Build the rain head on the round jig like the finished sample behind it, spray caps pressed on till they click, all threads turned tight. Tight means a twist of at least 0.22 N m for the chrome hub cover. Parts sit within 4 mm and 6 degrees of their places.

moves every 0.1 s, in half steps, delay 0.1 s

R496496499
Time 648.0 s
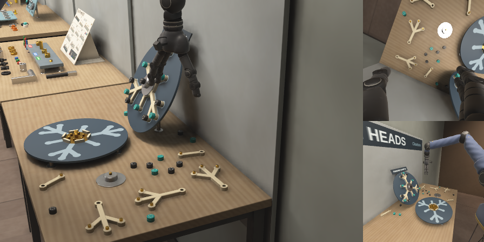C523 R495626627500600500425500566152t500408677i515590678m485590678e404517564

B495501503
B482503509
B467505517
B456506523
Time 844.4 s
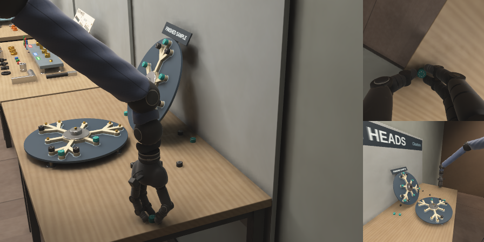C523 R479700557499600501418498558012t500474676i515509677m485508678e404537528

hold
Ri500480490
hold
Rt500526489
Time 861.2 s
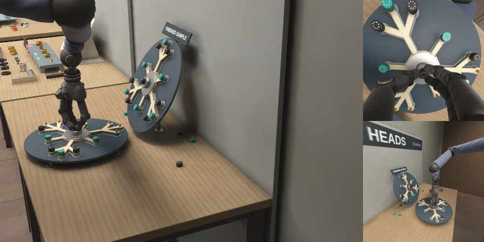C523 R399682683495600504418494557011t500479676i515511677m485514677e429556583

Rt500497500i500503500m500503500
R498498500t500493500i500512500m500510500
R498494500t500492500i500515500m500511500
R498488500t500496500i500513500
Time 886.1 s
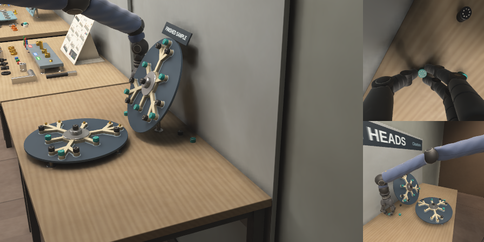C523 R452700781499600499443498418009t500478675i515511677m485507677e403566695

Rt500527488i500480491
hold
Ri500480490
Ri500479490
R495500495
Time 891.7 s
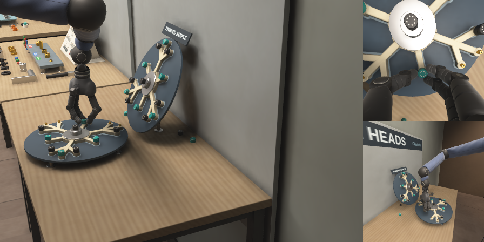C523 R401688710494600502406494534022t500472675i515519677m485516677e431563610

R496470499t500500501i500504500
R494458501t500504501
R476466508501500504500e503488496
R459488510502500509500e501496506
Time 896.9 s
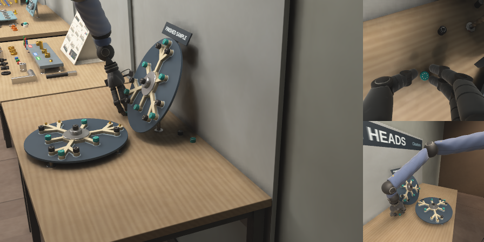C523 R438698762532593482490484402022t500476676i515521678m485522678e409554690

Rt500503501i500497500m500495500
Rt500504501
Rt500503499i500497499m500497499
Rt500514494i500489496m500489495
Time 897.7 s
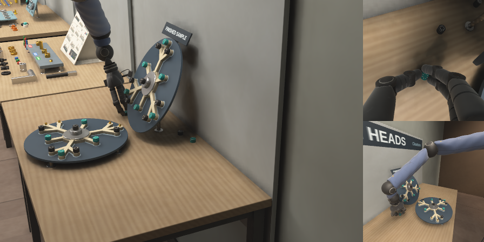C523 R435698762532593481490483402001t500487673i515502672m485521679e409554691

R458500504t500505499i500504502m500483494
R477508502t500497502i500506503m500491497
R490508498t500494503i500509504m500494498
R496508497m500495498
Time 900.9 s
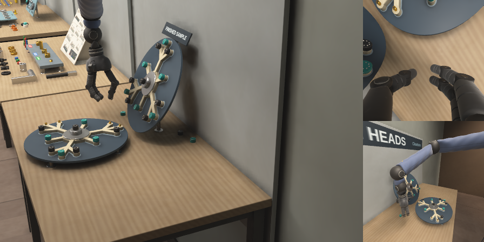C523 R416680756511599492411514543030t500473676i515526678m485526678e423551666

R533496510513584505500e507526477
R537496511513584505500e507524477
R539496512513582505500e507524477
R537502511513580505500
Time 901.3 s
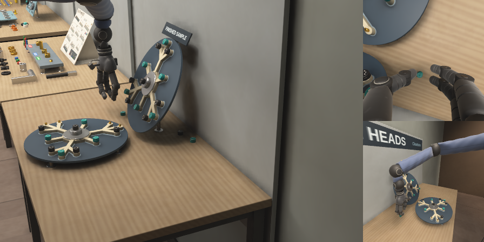C523 R423680759504600496452505588030t500473676i515526678m485526678e424555660

R533508510511576504500
R527522509510562502500
R519532508508544502500
R507534503504524501500
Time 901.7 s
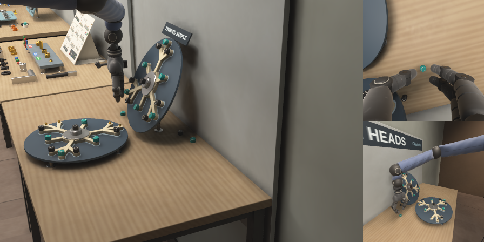C523 R430684761501600503501497600030t500473676i515526678m485526678e424562657

R502528500502512500500
R500514502
R498504500
hold
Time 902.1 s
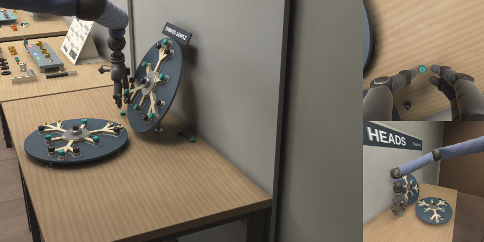C523 R431689762500600504509496599030t500473676i515526678m485526678e423565657

hold
hold
R501514496499502494500
R503530494496504489500
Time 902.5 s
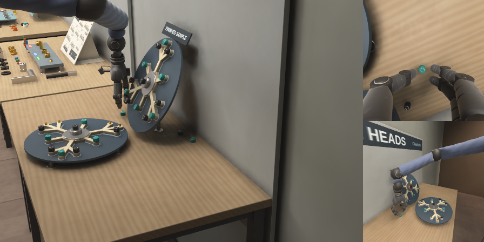C523 R432689762501600504509496599030t500473676i515526678m485526678e423565657

R501538494496504491500
R502536498499502494500e490514520
R500532498e491516513
R498520500500500498500
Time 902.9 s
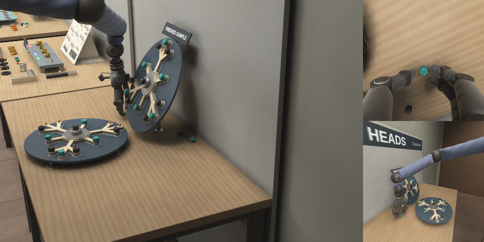C523 R433699761506600502511497599030t500473676i515526678m485526678e422569660

R496510499
hold
hold
R496506497t500504500i500495500m500496500
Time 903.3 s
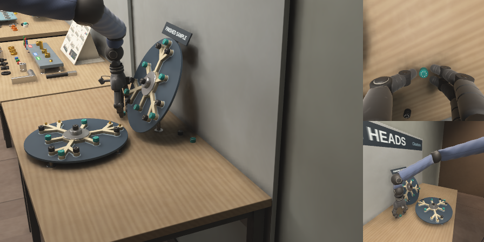C523 R433699761507600502511497599030t500472676i515525678m485526678e421569660

hold
Rm500495500
Rt500504500i500495500m500495500
Rt500504500i500495500
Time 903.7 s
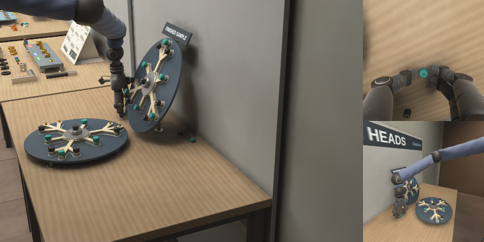C523 R433699761507600502511497599024t500475676i515522678m485520678e421569660

Rt500504500i500495500m500495500
Rt500504500i500495500m500495500
Rt500504500i500495500
Rt500505500i500495500m500495500
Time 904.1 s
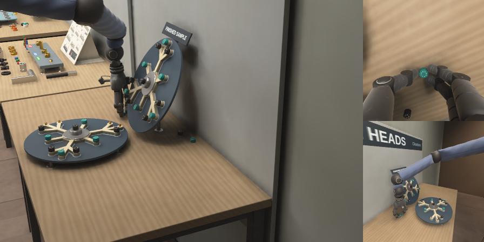C523 R433699761506600502511498599016t500478677i515517678m485515678e421569660

Ri500495500m500495500
Rt500501500i500495500m500500499
Ri500499500m500499500
Rt500512496i500492497m500491497
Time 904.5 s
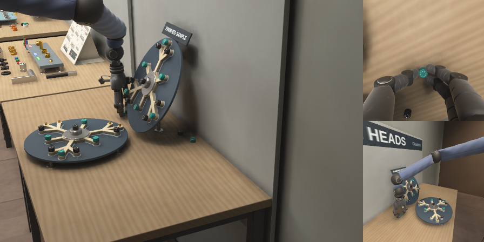C523 R433699761506600502511498599014t500477677i515514678m485514678e421569661

Rt500523490i500485493m500483493
Rt500531485i500479489m500478489
Rt500528486i500479490
hold
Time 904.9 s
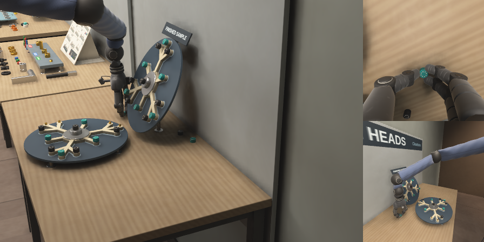C523 R433699761507600502511498599008t500481675i515512677m485511677e421569660

Rt500527487
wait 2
R496502499
hold
R496492499
R496472497
R486448489
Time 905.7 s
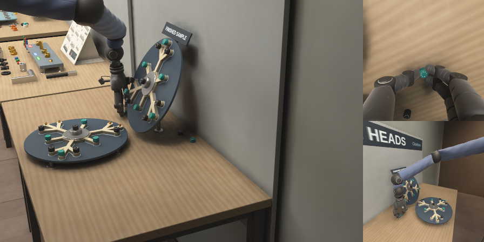C523 R433698761507600502511497599008t500481675i515512677m485511677e422568660

R466430475500502500500
R443432458502506500500e521474453
R424454440500508500500e518486447
R410472430500508500500e517494446
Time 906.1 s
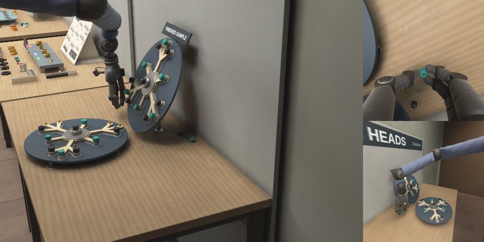C523 R425686755507600503514496599008t500481675i515512677m485511677e426563649

R404476428500508502500e514496450
R406476429500510502500e511496455
R407476431500510502500e513472466
R406476429500508502500e512470470
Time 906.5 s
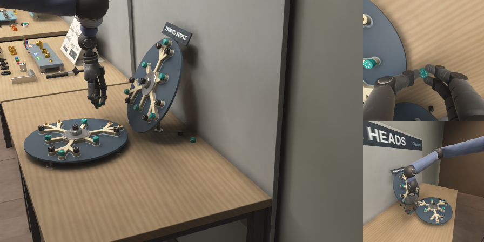C523 R403681738508600504521495598008t500481675i515512677m485511677e429560639

R408474429500508500500e508472477
R404474426500508502500e507466483
R408474429500510502500e505476487
R407476431500510502500e503476494
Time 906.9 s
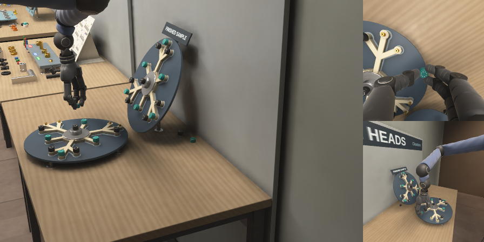C523 R386676725508600504526494596008t500481675i515512677m485511677e431553635

R409476432500508502500e501468504
R418482437498508502500
R429492448498506502500
R450506464498504500500
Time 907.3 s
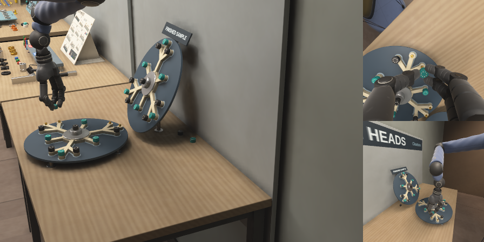C523 R368673711508600504532493594008t500481675i515512677m485511677e431550636

R472516478
R485516491500502502500
R493508497
hold
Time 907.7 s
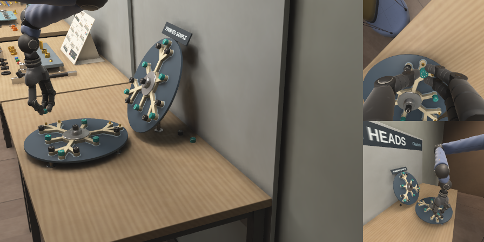C523 R363676707508600504534494594008t500481675i515512677m485511677e430553637

hold
hold
hold
R498512502
R496528501e498514500
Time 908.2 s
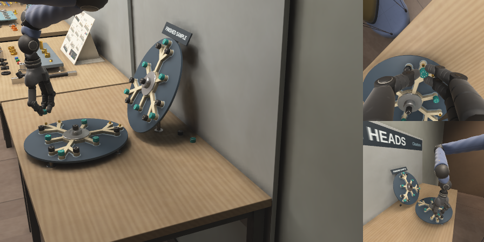C523 R363677707508600504534494594008t500481675i515512677m485511677e430554637

R496536501
R496534501
R496530499
R496526499
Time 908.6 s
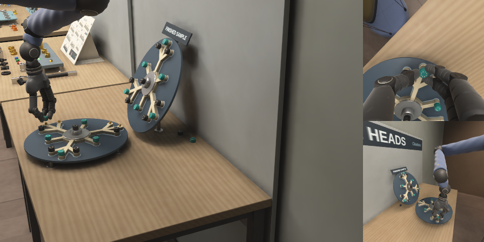C523 R363685708508600504534494594008t500481675i515512677m485511677e429558638

R496520499
R498516502
hold
hold
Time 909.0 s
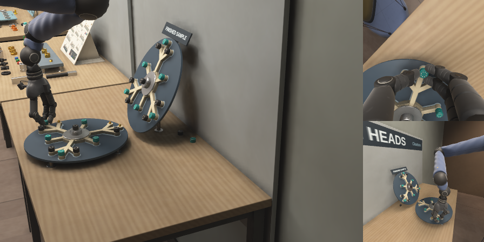C523 R363688708508600504534494594008t500481675i515512677m485511677e429560638

hold
R498502502t500520491i500484493m500485493
R498500502t500507498i500494498m500495498
R498498502t500499500i500501500m500501500
Rt500498500i500502500m500502500
Rt500498500i500503500m500503500
R498498500t500497500i500504500m500504500
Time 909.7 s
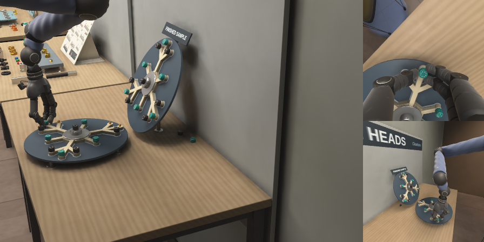C523 R363688708508600504534494594013t500478676i515515677m485513677e429560638

R498494500t500493500i500511500m500513500
R496488499t500492501i500510501m500514501
R496472499t500496501m500509501
R499458504500500498500t500501501e505476497
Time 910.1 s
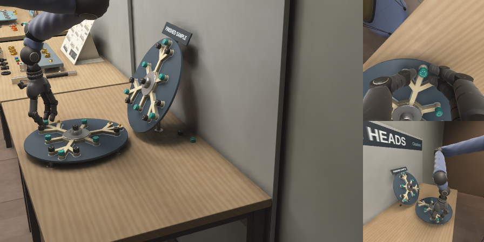C523 R363684708508600504534494594032t500470677i515525678m485526678e429559638

R506466523505500497500t500503500e504476503
R510486541507500497500
R508512532
R502526513
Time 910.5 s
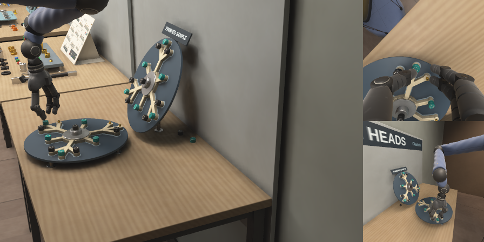C523 R365682714509599507534490594030t500473677i515525678m485526678e429557640

R498530500
R498534500502500498500t500499501
R500534500
Rt500496504
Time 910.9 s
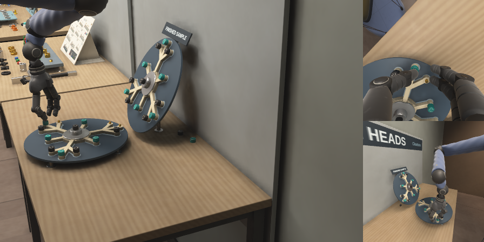C523 R364684713508600505533492594026t500477673i515525678m485526678e429558640

Rt500494505
Rt500493506
R501526504t500493506
R502508509t500492506
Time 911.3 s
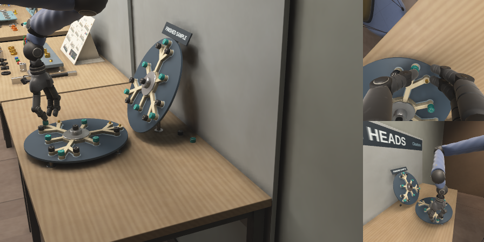C523 R365683714508600504534493594028t500475675i515525678m485526678e429558640

R504486513e504490491
R502466509t500494504e506476489
R503450496507498495500t500498501
R526442470507490495500t500503498
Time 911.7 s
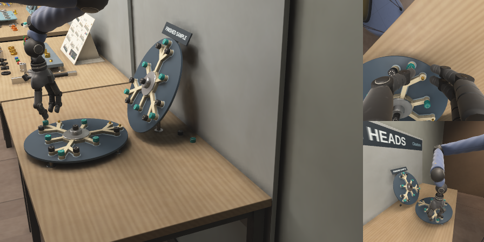C523 R366678715509599507533490594035t500468680i515525678m485526678e430553640

R557448450507482493500t500505497
R578468436507478493500
R585490431509474494500e508482334
R589500430509474494500
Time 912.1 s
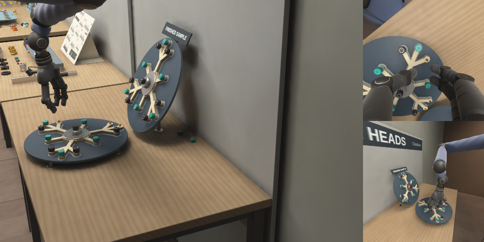C523 R384671701512598516515483597030t500473677i515525678m485526678e433548612

R589498432509474494500
R589498432509474494500
R591496430510472492500
R591496428510472492500e457478341
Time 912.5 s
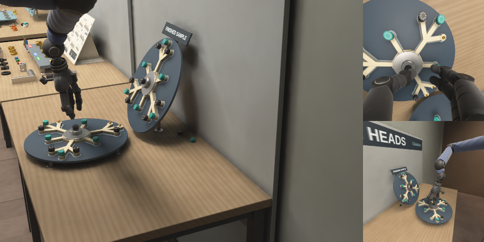C523 R401671689513597523498477597030t500473677i515525678m485526678e428546576

R596498425510472492500
R598498425510472492500
R598500423510472492500
R600498428512472490500
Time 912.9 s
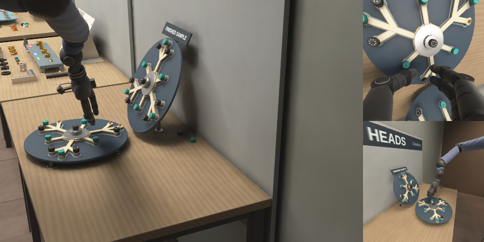C523 R424671671512594533474471592030t500473677i515525678m485526678e417542548

R603498432512470490500
R607502441510470490500
R613506455511472488500
R616508467511472486500
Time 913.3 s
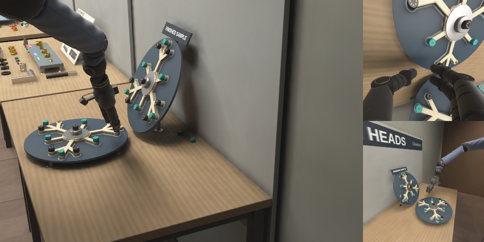C523 R445672660511590541455468583030t500473677i515525678m485526678e409539534

R616508480509474483500
R619512486509476483500
R618514490509476483500
R622514493510474482500
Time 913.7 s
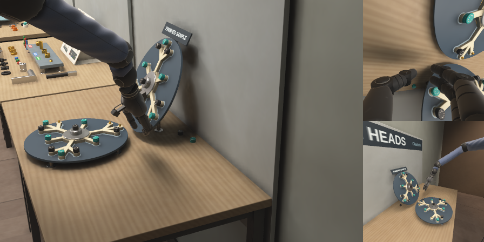C523 R474676656512585551435468569030t500473677i515525678m485526678e410540536

R620512493509476483500
R619514495509476483500e536516558
R615518494509478483500
R605530496509480483500
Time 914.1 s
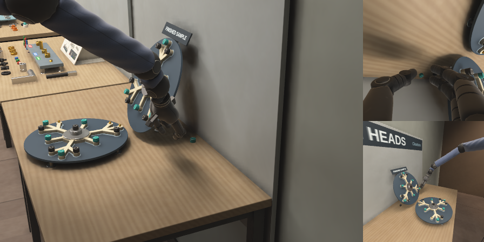C523 R500680655511580559420472554030t500473677i515525678m485526678e416543547

R572552498506486489500
R535558517503492493500
R513542549
R500520573
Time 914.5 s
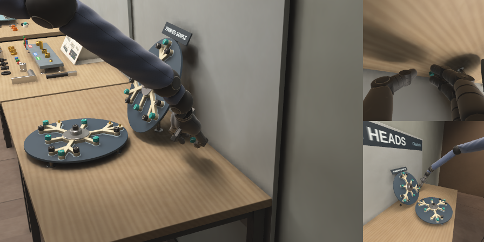C523 R508689659511578561416474548030t500473677i515525678m485526678e422550560

R498504583
R501498582e520514567
R502496582
R502496572
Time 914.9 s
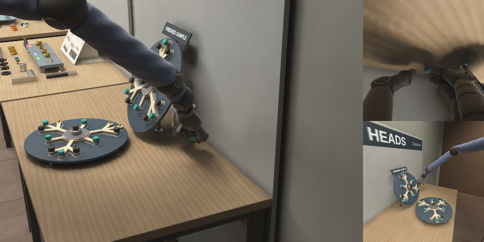C523 R509690677511578561417474549030t500473677i515525678m485526678e426552572

R498498551
R498496530
R497494514
hold
